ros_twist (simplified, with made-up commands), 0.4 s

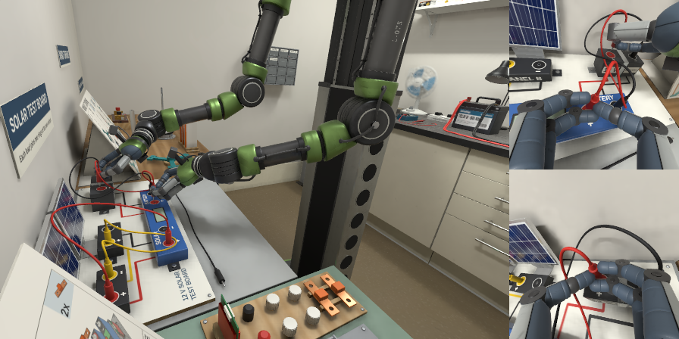R 650 -139 102, 79 27 -55, 21 -96 -16, 0, tips 0 -8 129, 12 12 131, -12 1 128. L 522 -63 76, 78 -32 -54, -28 -95 16, 0, tips 0 7 129, 12 -13 131, -12 0 128. Base. Camera 608 632 421, -46 -80 -37, -88 47 8

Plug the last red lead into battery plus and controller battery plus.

right_twist: {linear: {x: -0.001, y: 0.000, z: -0.021}, angular: {x: -0.03, y: 0.07, z: 0.00}}
right_gripper: {position: 0.000}
right_thumb: {thumb_x: 0.000, thumb_y: 0.000, thumb_z: 0.000}
right_index: {index_x: 0.000, index_y: 0.000, index_z: 0.000}
right_middle: {middle_x: 0.000, middle_y: 0.000, middle_z: 0.000}
left_twist: {linear: {x: 0.000, y: 0.000, z: -0.021}, angular: {x: 0.00, y: 0.02, z: -0.01}}
left_gripper: {position: 0.000}
left_thumb: {thumb_x: 0.000, thumb_y: 0.000, thumb_z: 0.000}
left_index: {index_x: 0.000, index_y: 0.000, index_z: 0.000}
left_middle: {middle_x: 0.000, middle_y: 0.000, middle_z: 0.000}
cmd_vel: {linear: {x: 0.000, y: 0.000}, angular: {z: 0.000}}
